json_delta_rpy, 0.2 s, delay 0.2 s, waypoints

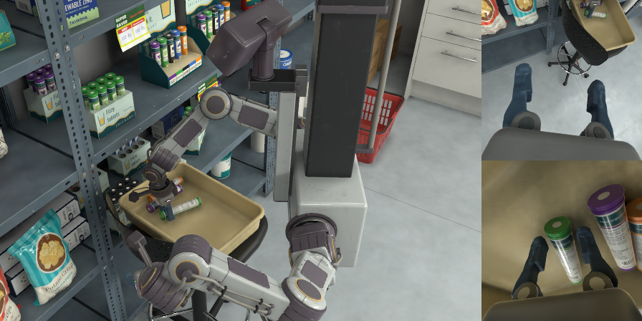R 439 -195 651, -10 -7 -99, 55 -83 0, 38. L 372 334 982, 30 -70 -64, -93 -37 -3, 72. Base. Camera 179 1032 1815, 2 -79 -62, -100 -3 0

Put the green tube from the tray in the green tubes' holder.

{"right": {"position": {"x": -0.2, "y": -0.2, "z": -3.9}, "rotation": {"roll": 0.0, "pitch": -0.1, "yaw": 0.1}, "grip": 0.00}, "left": {"position": {"x": -0.7, "y": 0.0, "z": 0.5}}, "base": {"forward": 0.1, "left": 0.1, "turn_left": 0.0}}
